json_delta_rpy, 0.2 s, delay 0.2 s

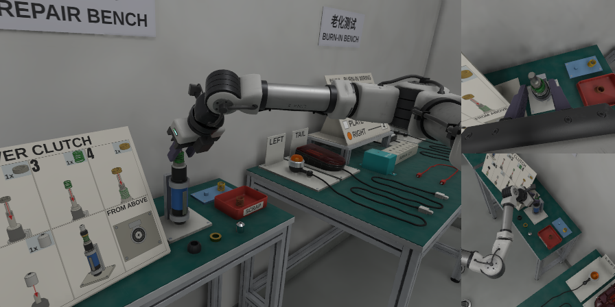R 839 156 951, 65 17 -74, 27 -96 1, 40. Camera 155 354 1204, 85 -41 -33, -42 -91 4

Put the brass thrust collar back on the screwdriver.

{"arm": {"position": {"x": -25.7, "y": -17.1, "z": -20.3}, "rotation": {"roll": -0.3, "pitch": 0.9, "yaw": -0.8}, "grip": 0.39}}
